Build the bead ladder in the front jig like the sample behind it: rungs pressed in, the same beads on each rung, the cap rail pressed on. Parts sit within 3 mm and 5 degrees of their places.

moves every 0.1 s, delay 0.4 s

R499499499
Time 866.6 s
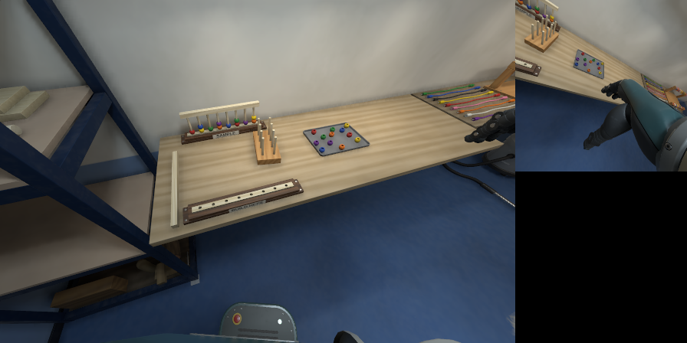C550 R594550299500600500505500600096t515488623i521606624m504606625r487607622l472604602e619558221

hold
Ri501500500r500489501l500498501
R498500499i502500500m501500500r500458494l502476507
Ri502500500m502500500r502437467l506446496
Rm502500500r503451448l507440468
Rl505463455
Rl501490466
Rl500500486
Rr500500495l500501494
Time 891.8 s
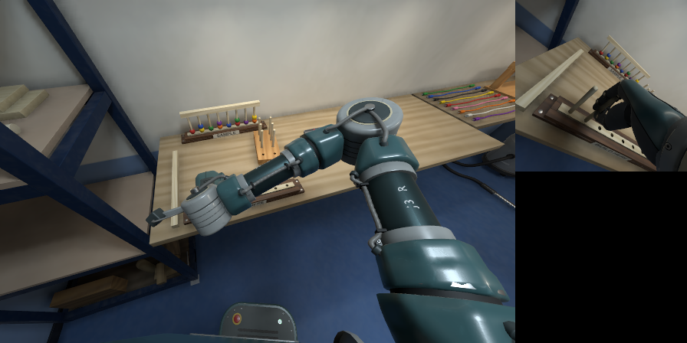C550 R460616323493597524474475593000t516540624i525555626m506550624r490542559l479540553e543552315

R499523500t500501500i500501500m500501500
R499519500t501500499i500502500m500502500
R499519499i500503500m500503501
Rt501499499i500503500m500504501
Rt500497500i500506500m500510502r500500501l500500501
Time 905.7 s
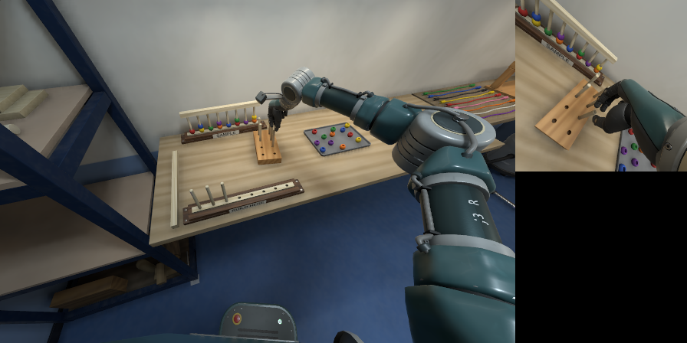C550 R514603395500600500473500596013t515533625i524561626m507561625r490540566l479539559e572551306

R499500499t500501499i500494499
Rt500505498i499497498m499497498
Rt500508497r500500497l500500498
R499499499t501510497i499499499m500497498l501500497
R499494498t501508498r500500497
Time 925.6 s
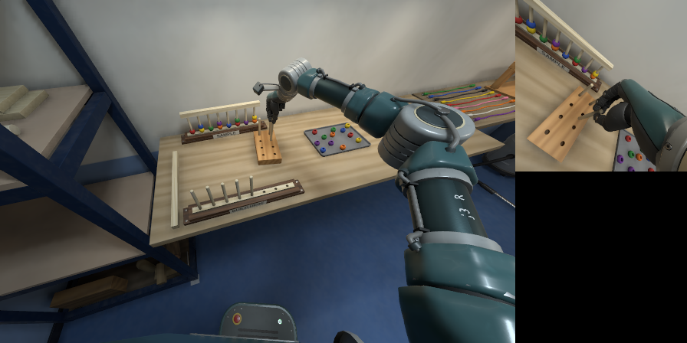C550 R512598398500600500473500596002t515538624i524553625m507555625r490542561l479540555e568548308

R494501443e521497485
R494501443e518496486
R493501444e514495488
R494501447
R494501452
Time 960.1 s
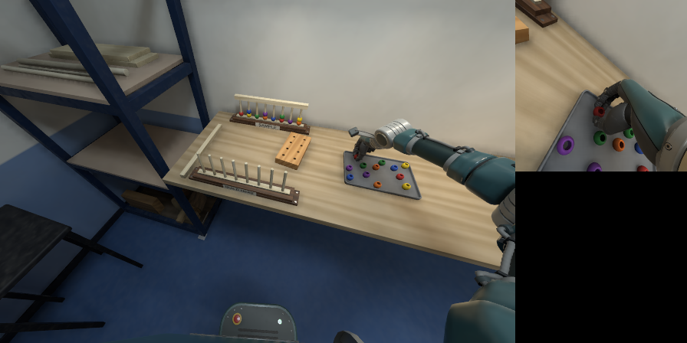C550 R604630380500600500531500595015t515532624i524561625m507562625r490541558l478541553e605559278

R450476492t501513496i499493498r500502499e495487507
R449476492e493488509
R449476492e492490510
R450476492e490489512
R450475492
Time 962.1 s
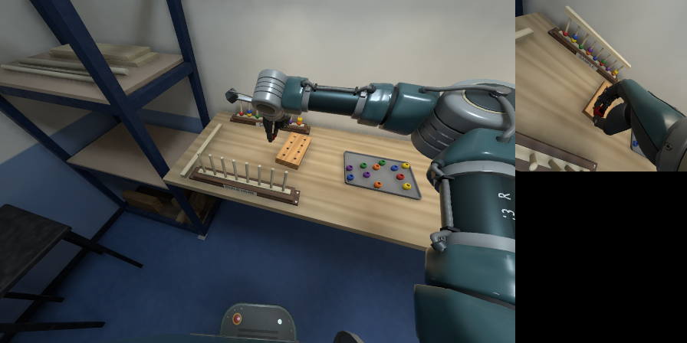C550 R505593368500600499531500595014t515532624i524561625m506562625r490543556l478542551e572538304

R445501491e450504508
R444502492e449505505
R446501492e450511503
R449501492e452516501
R458501492
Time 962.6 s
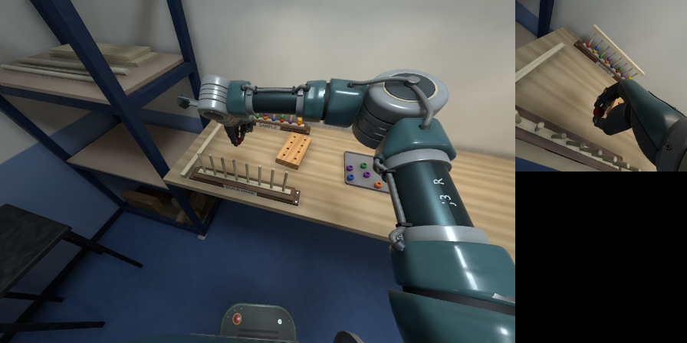C550 R477594364500600500530500595014t515532624i524561625m506562625r490543556l478542551e549538312

R469501494
R482500496
hold
hold
hold
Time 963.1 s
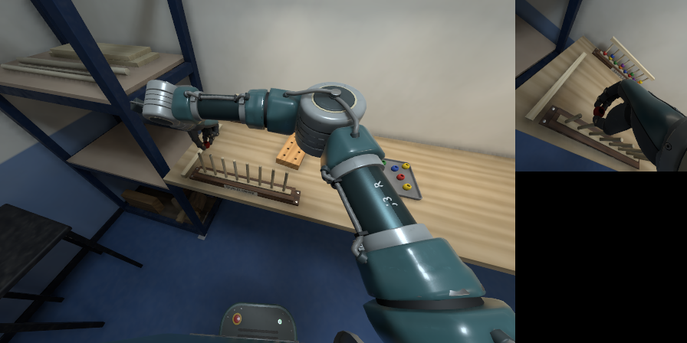C550 R451595361501600500531500595014t515532624i524561625m506562625r490543556l478542551e525542313

hold
hold
R500500500
R501500500
hold
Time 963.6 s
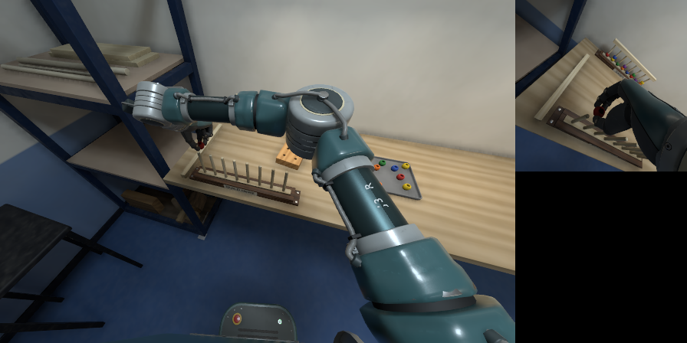C550 R448595361500600500530500595014t515532624i524561625m506562625r490543556l478542551e520543312

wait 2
R493505495
R487510492m500493497
R489512493
R496511497e497511500
R500515499e499519502
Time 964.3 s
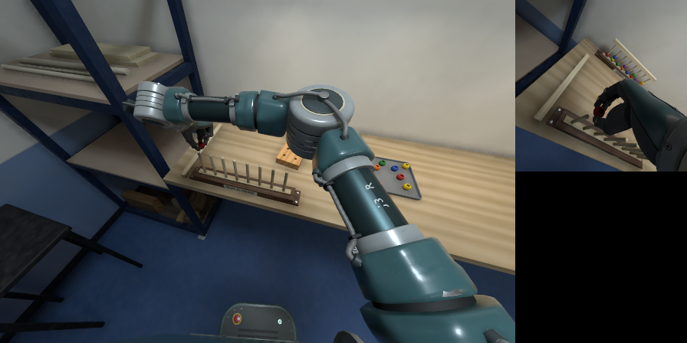C550 R448595361500600500531500595014t515532624i524561625m506562625r490543556l478542551e520543312

R501518499t501509498i499495499m500495498
R500513499t500503499i500498499m500498499
Rt500499500i500501500m500501500
Ri500502500m500502500
Rt500499500i500502500m500502500
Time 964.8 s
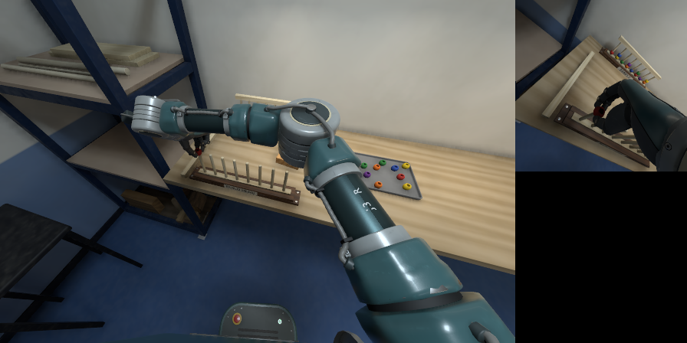C550 R445603359500600500530500595014t515532624i524561625m506562625r490543556l478542551e517549312

Rt500498500i500503500m500502500
Rt500497500i500503500m500503500
Ri500504500r500499502l500499501
Rt501498500r500498504l501498503
Rm500501500r500497505l501497504
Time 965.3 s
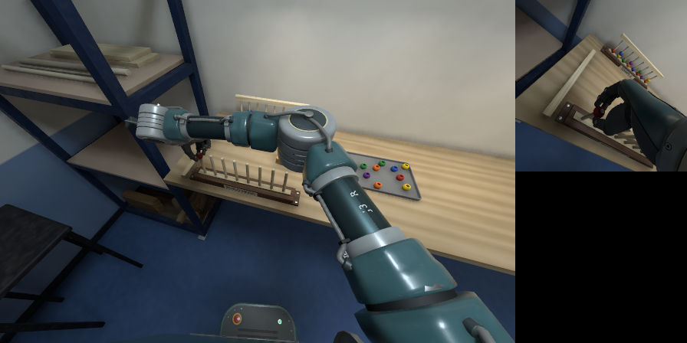C550 R445606359500600500531500595019t514530624i524563625m506564625r490543556l478542551e517552312

R501496499t501499500r500499506l501499505
R501480498r500500504
R504465499r500501503l500500503
R523472500r500500502
R545489502r500500502l500500502e545493506
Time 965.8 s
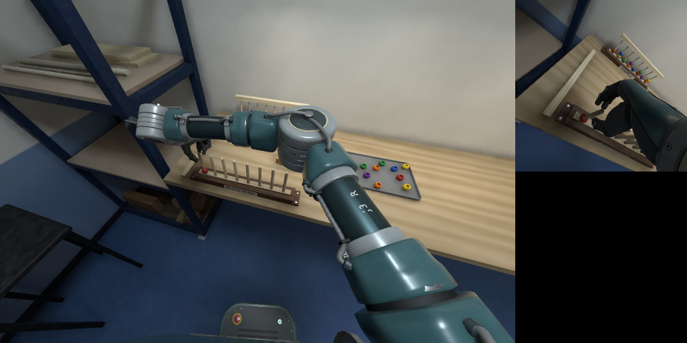C550 R445606359500600500530500595025t515527624i524567625m506567625r490541560l479539555e517552312

R558499504500501500500e556497505
R559500504r500499501e555500502
R557499503499501500500r500499501e555500498
R557500502499501500500e555499494
R557499503
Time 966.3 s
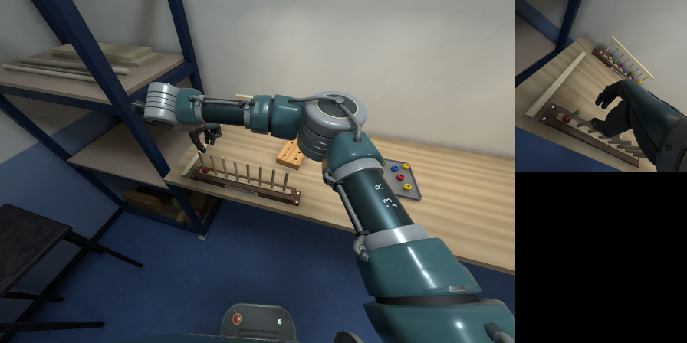C550 R457595360500600500531500595026t515527624i524567625m506567625r490541565l478539559e527546314

R556500503500501500500
R556500503
R556500503
R556499504e545500479
R556500503500501499500e542499477
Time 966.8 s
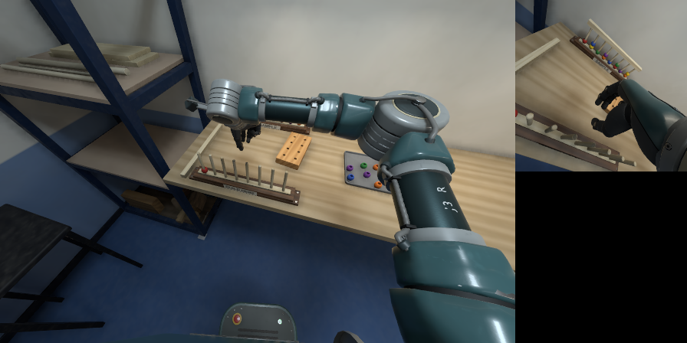C550 R488594362500600500532500595026t515527624i524567625m506567625r490540566l478539560e556545312

R556499503e540502475
R556500503499501500500e537504474
R556500504e535503472
R555500503500501500500
R555501503
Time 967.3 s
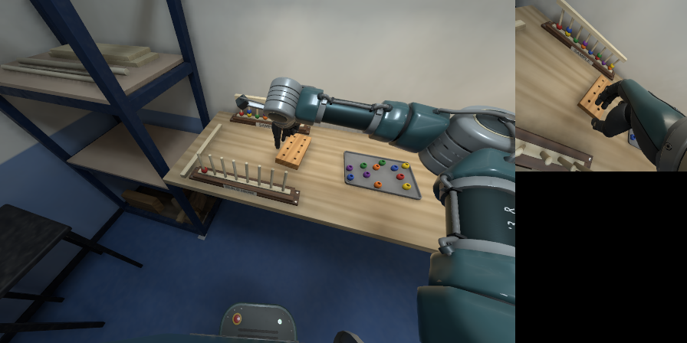C550 R521595364500600500533500594026t515527624i524567625m506567625r490540566l478539560e584547299

R556503503
R556506503500501500500
R555508503e520505474
R554511503e518503474
R554513504
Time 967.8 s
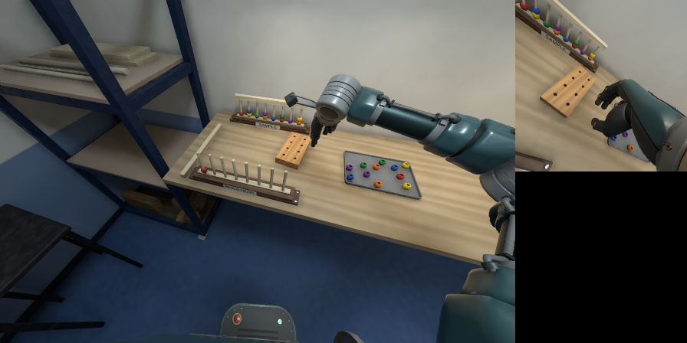C550 R548595365500600500534500594026t515527624i524567625m506567625r490540566l478539560e598548287

R554515503500501500500
R554515503
R553515503
R553515504501501499500
R553516503
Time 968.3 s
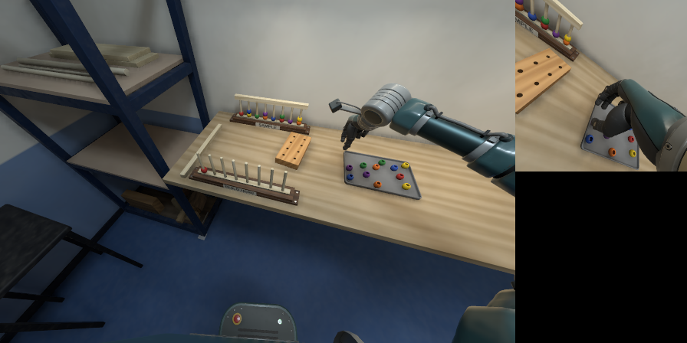C550 R577601367500600500535501594026t515527624i524567625m506567625r490540566l478539560e608552273

R553516503500501500500e503503494
R554515503
R554515504
R553516503501501500500
R552515503
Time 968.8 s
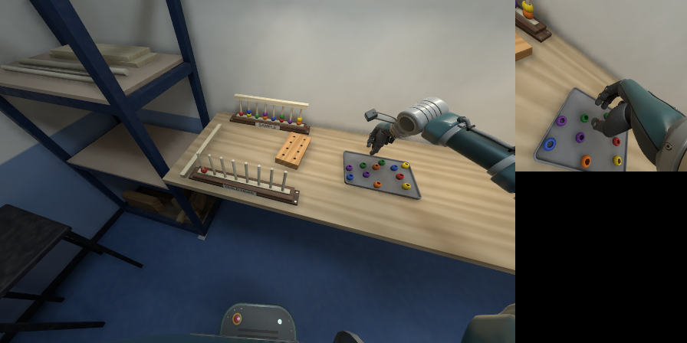C550 R606610369500600500537500593026t515527624i524567625m506568625r490540566l478539560e612556265

R550514503
R545513503500501499500
R535510502
R524506501
R511502499
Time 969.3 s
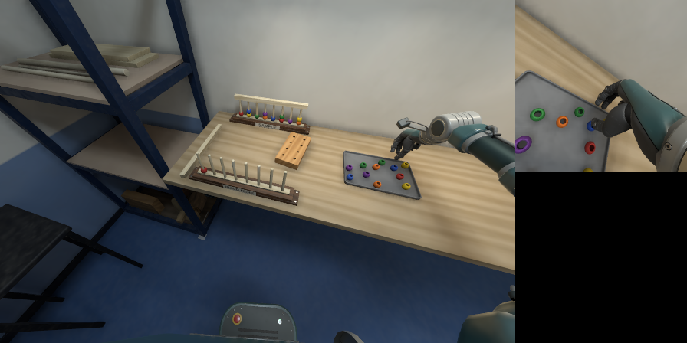C550 R635618371499600500538501593026t515527624i524567625m506568625r490540566l478539560e611559267

R502500498
hold
hold
hold
hold
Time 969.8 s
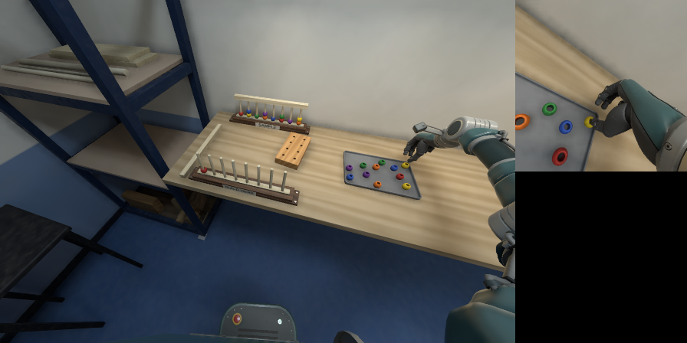C550 R650623371499600499539501592026t515527624i524567625m506568625r490540566l478539560e606563275

R497498498
R496498498
hold
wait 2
R498499493
R499500488e506497490
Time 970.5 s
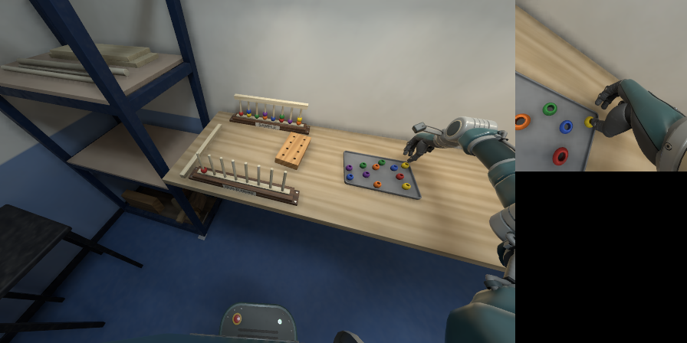C550 R649623371500600500539500592026t515527624i524567625m506568625r490540566l478539560e607563275

R500500486
R499499490
R498499494
hold
hold
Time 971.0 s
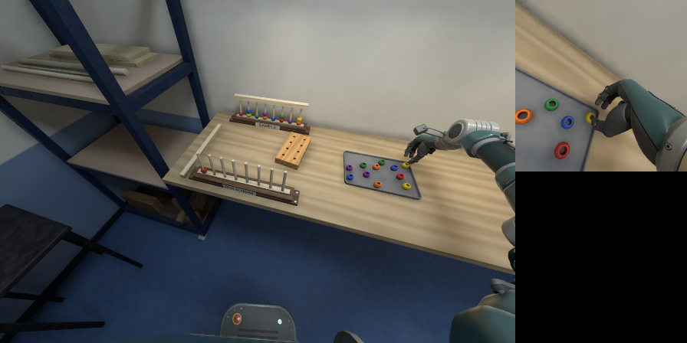C550 R649623369500600500539500592026t515527624i524567625m506568625r490540566l478539560e608562272

hold
R499505499
R499511500
R498513500
R497510498
R495505494501500500500
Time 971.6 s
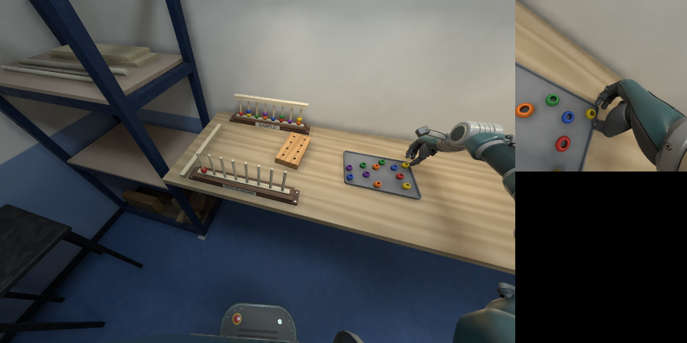C550 R649623367500600500539500592026t515527624i524567625m506568625r490540566l478539560e610562269

R494501491
R495499492
R497500496
R499502501
R501503503
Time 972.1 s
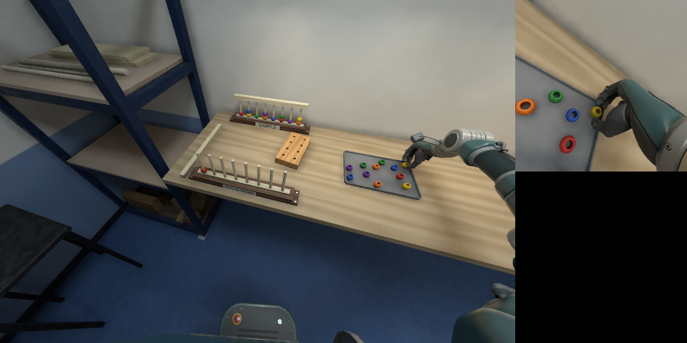C550 R648629366500600500539500592026t515527624i524567625m506568625r490540566l478539560e610564268

R500503502
R499503500t500502500i500498500m500498500
R498503498t500504500i500496500m500496500
Ri500496500
R499500498t500503500i499496500m500496500
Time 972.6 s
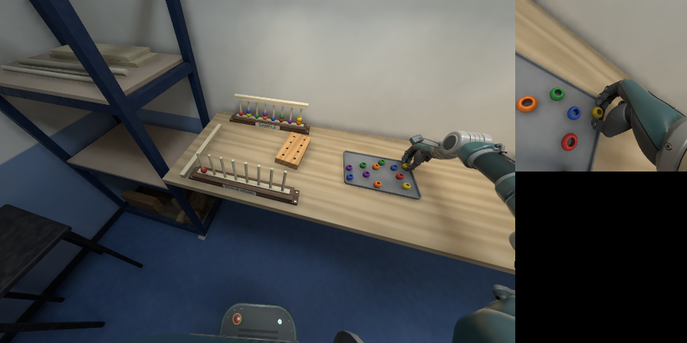C550 R649630366500600500539500592026t515527624i524567625m506567625r490540566l478539560e610564268

Rt500503500i499496500m500496500
Ri500495500m500496500
Rt500501500i500499500m500499500
Rt500507498i499498499m500498499r500500498l500500499
Rt501510497i499497498m500497498r500500497l501500497
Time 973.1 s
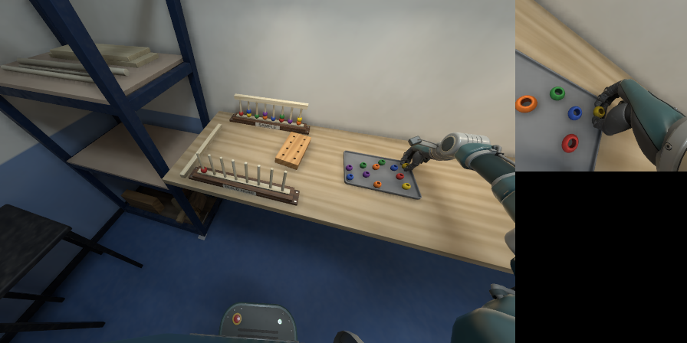C550 R649631366500600500539500592018t515530624i524563625m506563625r490540566l478539560e610565269

Rr500500497
R499499498i499495499m500495498r500500497l501501497
Rr500500497
R499499498t500508498r500500497l500500498
Rr500500497l500500498
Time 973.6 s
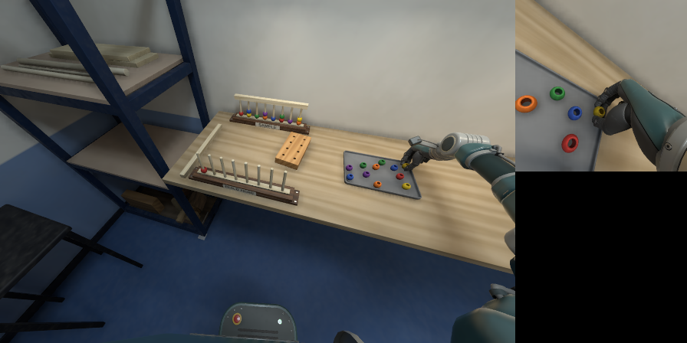C550 R649631366500600500539500592015t516532624i524562625m506562625r490540564l479539558e610565269

hold
R499493498r500501497l500501498
R499483498
R489476498
R471477497t501509498r499501499l500501498
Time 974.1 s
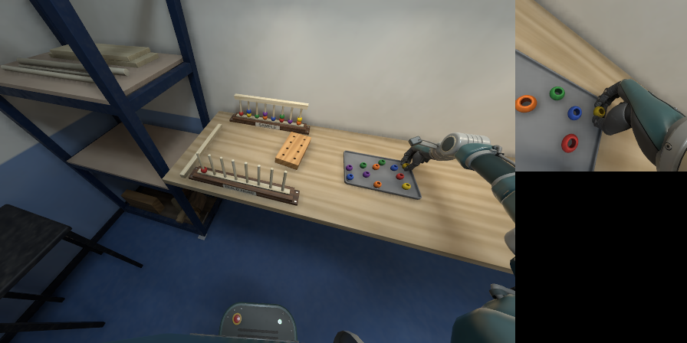C550 R649631366500600500539500592015t515532624i523561625m506562625r490540559l479540554e610565269

R456479496
R448479495500499500500t501511497i500495498m500495498r500501499e507489486
R445479495t501512497i499494498m500494498r500502499e505488490
R444478496500499500500t501513496i499493498m500493498
R444478496
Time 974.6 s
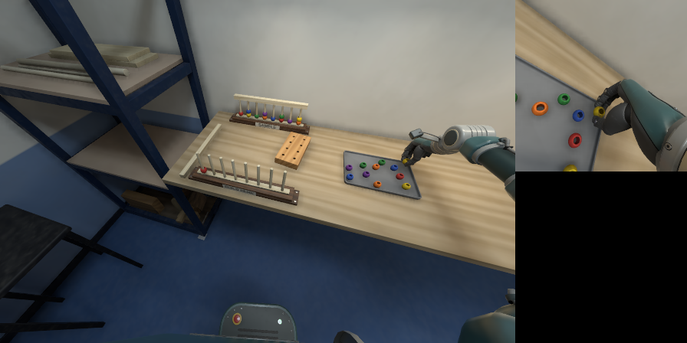C550 R642623366500600500539500592015t515532624i523561625m506562625r490541557l478542551e612562265

R445478495
R445478495499499500500m499493497
R445478496
R445478496500499500500
R445479496e493492515
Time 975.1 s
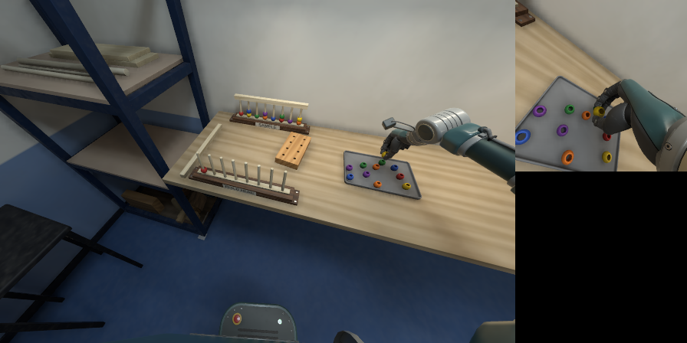C550 R614612365500600501538499593014t515532624i524561625m507562625r490543556l478542551e615556259

R445478495500499500500e492490517
R444479495e490491520
R444482496e487493524
R443485496500499500500e485492525
R442489496
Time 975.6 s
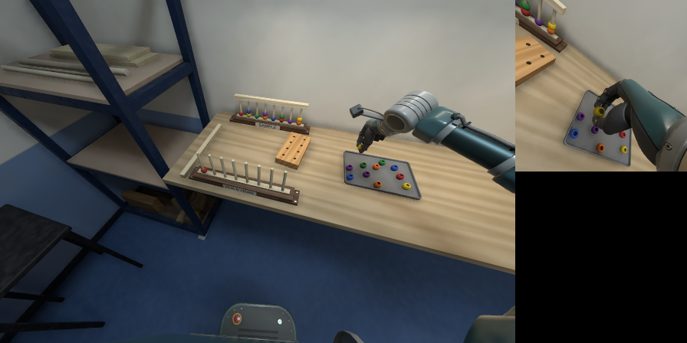C550 R585601363500600501536499593014t515532624i524561625m506562625r490543556l478542551e613554264

R442493495t501511497i499494498m500494498
R442496495500499500500t501510497i499495498m500495498
R441499495t501512496m500494497
R441501496499499500500t501509498i499496499m500495498e471495531
R441501496e467494531
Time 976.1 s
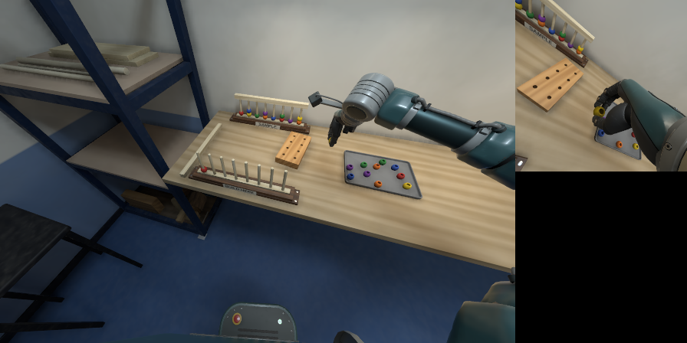C550 R556592362500600501535499594014t515532624i524561625m506562625r490543556l478542551e606548277

R441501495500499500500e464497530
R441501495e462498528
R442501496501499500500e459497526
R442501496
R441501495500499500500
